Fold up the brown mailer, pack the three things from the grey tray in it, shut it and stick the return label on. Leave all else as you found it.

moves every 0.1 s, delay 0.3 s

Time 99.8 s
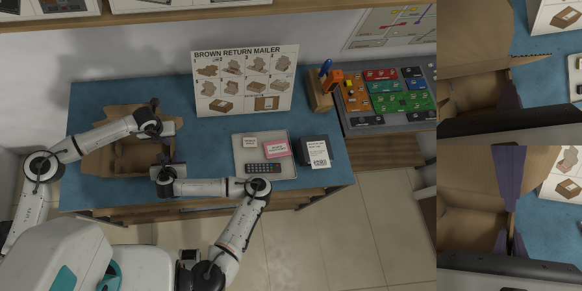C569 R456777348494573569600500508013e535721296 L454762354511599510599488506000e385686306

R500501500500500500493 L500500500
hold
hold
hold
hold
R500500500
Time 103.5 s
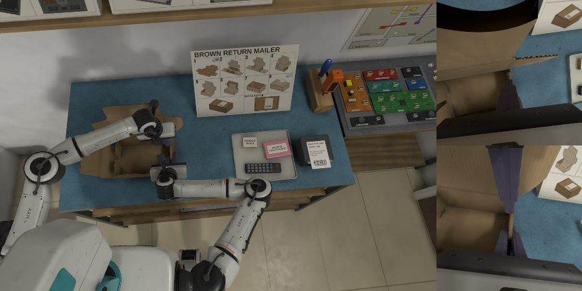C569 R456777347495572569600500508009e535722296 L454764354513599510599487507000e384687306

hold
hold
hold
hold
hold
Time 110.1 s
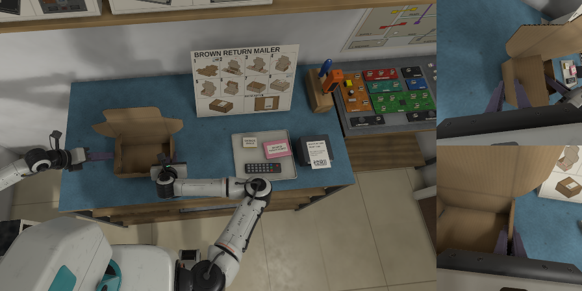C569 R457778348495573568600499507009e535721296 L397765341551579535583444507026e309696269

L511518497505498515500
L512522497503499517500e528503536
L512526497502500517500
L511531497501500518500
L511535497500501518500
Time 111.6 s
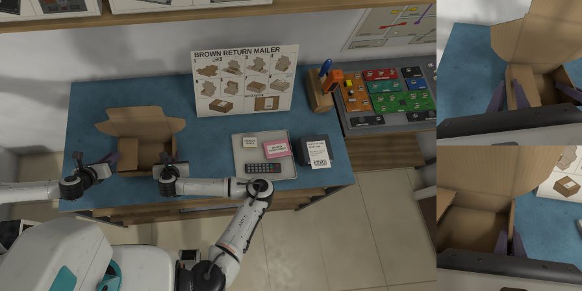C569 R459778348496574567600499507009e536721295 L402763342516574566596472508024e319696283

hold
R500501501 L498505501
L498506501498499500510
L498506501498500494500
L498507500497502488518
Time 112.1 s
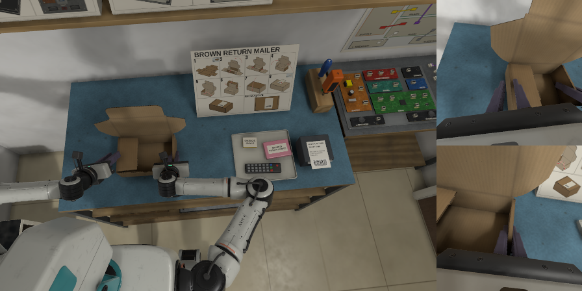C569 R459778348496574567600499507009e536721296 L402763342516574566596472508024e319696283

L500506501496503485500
L503504502495502485503
L504503502494503487500
L505501502493504488500
L505501502493505490500
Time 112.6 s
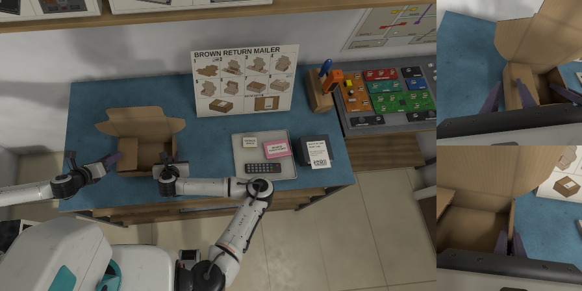C569 R459778348496574567600499507009e536721295 L402764342530572562590457506041e313698276

L504500502494504493500
L503500502496502496500e500493502
hold
hold
hold
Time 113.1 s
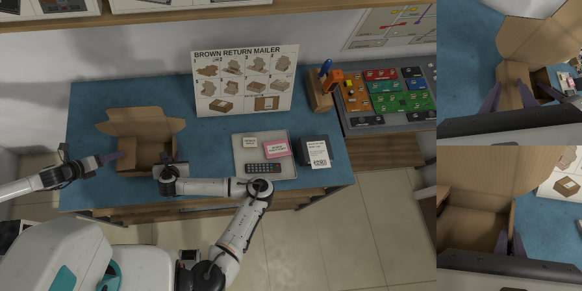C569 R459778348496574567600499507009e536721295 L405765342549571551580440507045e310697271

hold
hold
L499501500
hold
hold
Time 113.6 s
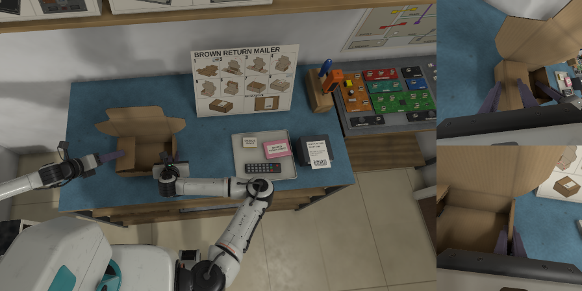C569 R459778348496574567600499507009e536721295 L405765342550571550579439507045e310696271

L500501500
hold
hold
L500501500500501500491
L500503500501501502500
L500505499501500506486
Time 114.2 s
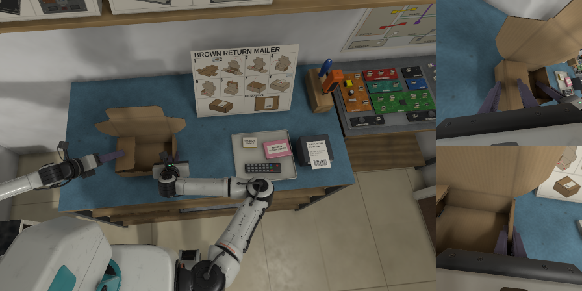C569 R459778348496574567600499507009e536721295 L405765342550571550579439507045e310696271

L501507499501500508500
L501507500502499508500
L500507500502499509497
L500507500502498510500
L501507500502498511500
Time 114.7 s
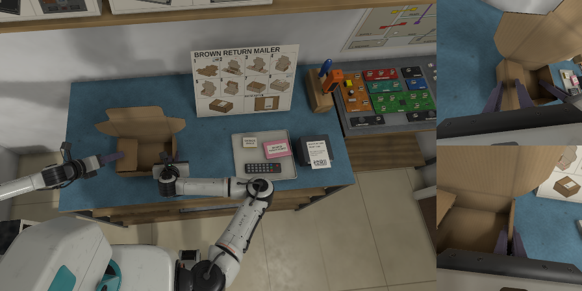C569 R459778348496574567600499507009e536721295 L405766342545573551583445506032e311696273

L500507500502498511500
L500507500503498511500
L500508500503499511500
L501507500503499511500
L500506500503498511500
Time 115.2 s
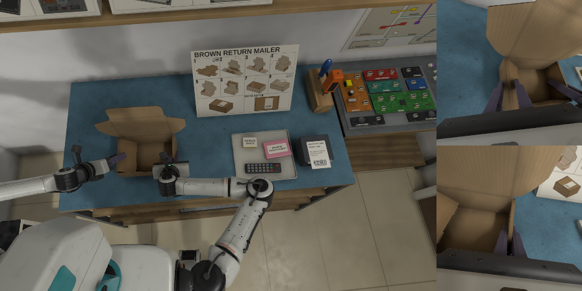C569 R459778348496574567600499507009e536721295 L406769342530578556592461506030e317697281

L500507500503499510500e519497517
L500507500503499510500e519498515
L500507500503499510494
R500501500 L499507500503499509500
L498507500503500508500
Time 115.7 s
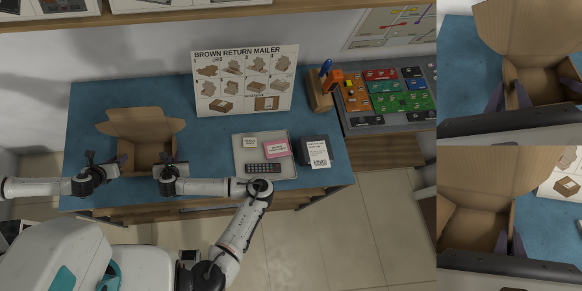C569 R459778348496574567600499507009e536721295 L406771342513578562598479506030e326697290

L498506500503500508500
L499506500503500507500
L499506500501500505500
L498506501500500502497
L497506502
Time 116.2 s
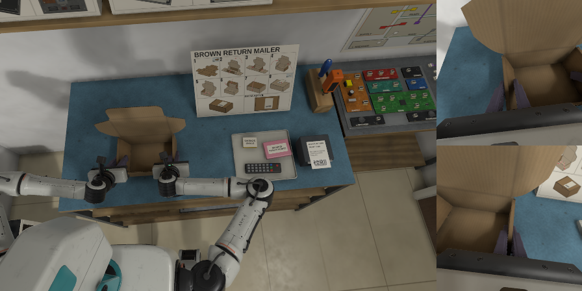C569 R459778348496574567600499507009e536721295 L406774342499574567600495506024e336698296

L496507503
L494509504
L493510504499499502490
hold
L494509503499499502490
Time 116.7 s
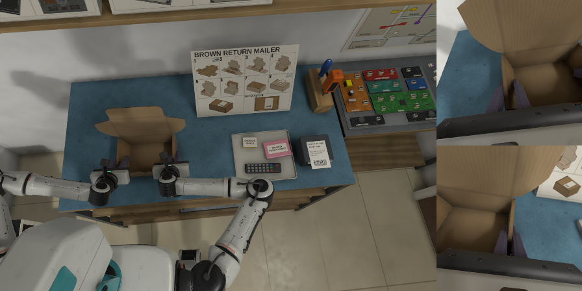C569 R459778348496574567600500507009e536721295 L406775342497572569600498506025e338699297

L494508503499499502490
L494507503499499502490
L494505503
L494504503
L495502503
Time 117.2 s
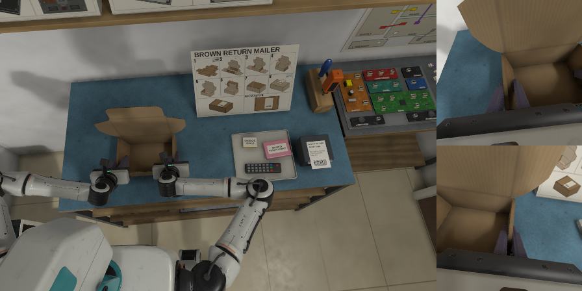C569 R459778348496574567600500507009e536721295 L406776342498572569600498506023e337699297

hold
L496501502499499503500
hold
L496501502499499502490
hold
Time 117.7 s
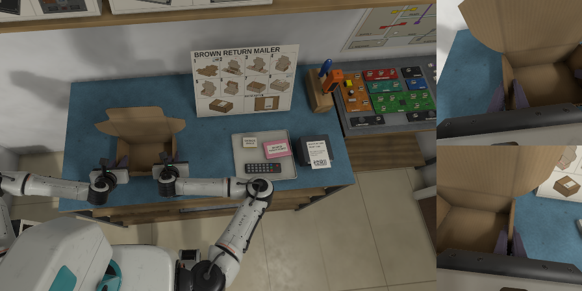C569 R459778348496574567600500506009e536721296 L405775342498573569600498506021e337699297

hold
hold
hold
hold
L498504501500499504510
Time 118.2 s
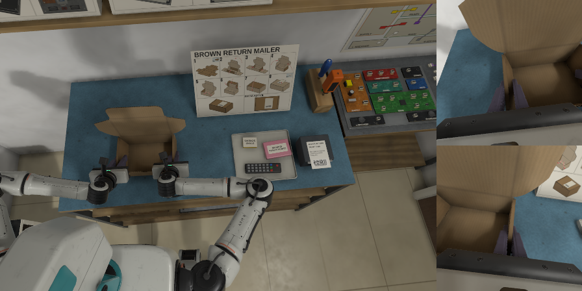C569 R459778348496574567600500506009e536721296 L405775343498573568600498506019e336699297

L499506501500499505504
L499507501499499506500
L499508502499499505490
L499503502500500503471
hold
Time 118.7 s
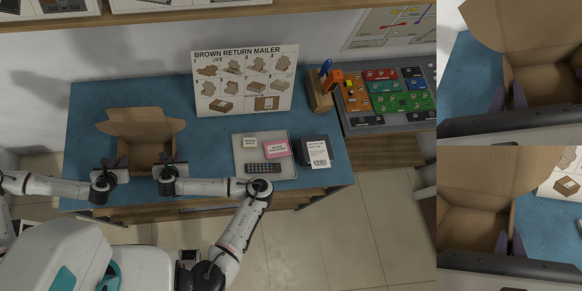C569 R459778348496574567600500506009e536721296 L405776343496573569600500506021e338699298

L496501500
L497501500499499501500
L499500501500499500500
L499499501500499500500
L499497501500499499500
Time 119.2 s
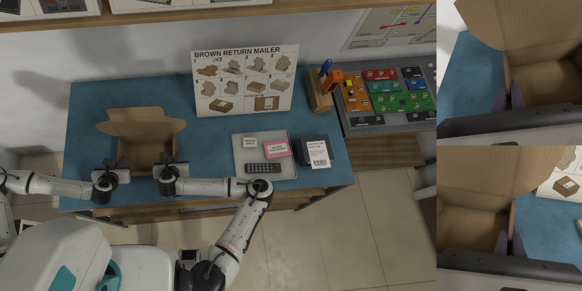C569 R459779348496574567600499507009e536721295 L404777343494573568600503506009e339699298

L500496500500500498500
L501496500
L501496500500500498500
hold
hold
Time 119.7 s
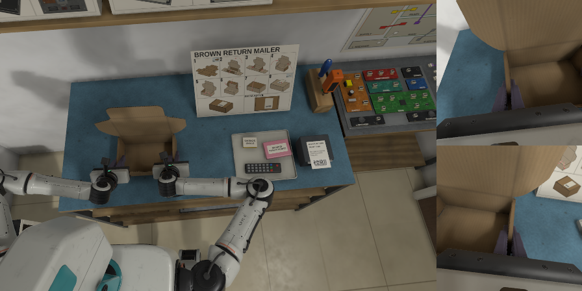C569 R459778348496574567600500507009e536721295 L404777343495573568600501507009e338699297

hold
R500502500501500499525
hold
hold
hold
R500500501
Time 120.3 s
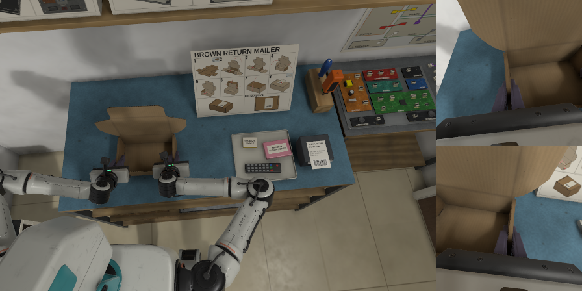C569 R459778348495574567600500507009e536721295 L404776343494573568600501507009e338699298

hold
hold
R500500500
R500492499498500500500
R500479499493500501500
